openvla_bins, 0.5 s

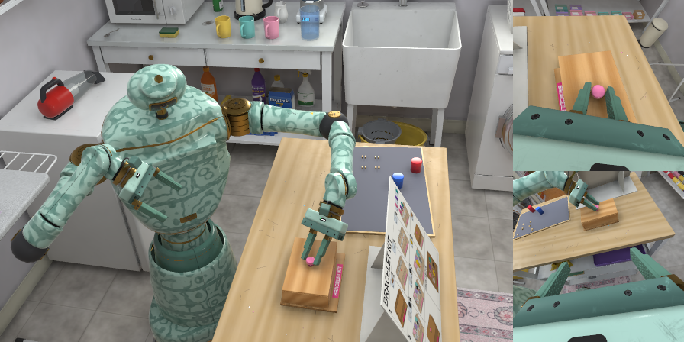R -232 81 1427, 82 52 22, -21 64 -74, 110. L 146 233 1436, -38 92 -3, -79 -31 53, 28. Base. Camera 2013, -8 -79 -61

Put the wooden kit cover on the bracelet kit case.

128 128 128 128 128 128 255 128 105 115 130 128 127 157 128 128 128
